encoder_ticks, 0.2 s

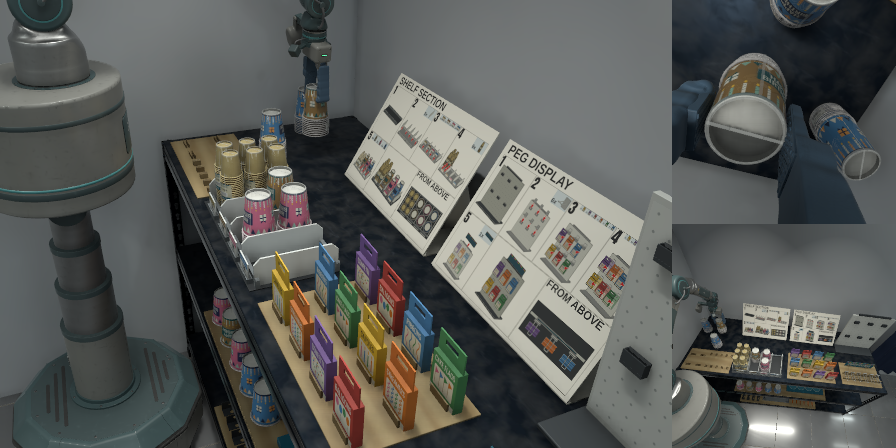R joints -5 56 81 9 44 -10, 673 80 171, -2 11 -99, -13 98 11, 57. Torso joints 368. Base. Camera 80 -1509 746, 34 79 -51, 92 -38 2
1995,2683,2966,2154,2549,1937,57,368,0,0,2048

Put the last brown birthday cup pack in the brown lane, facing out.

2014,2630,3022,2152,2552,1896,55,368,0,0,2048
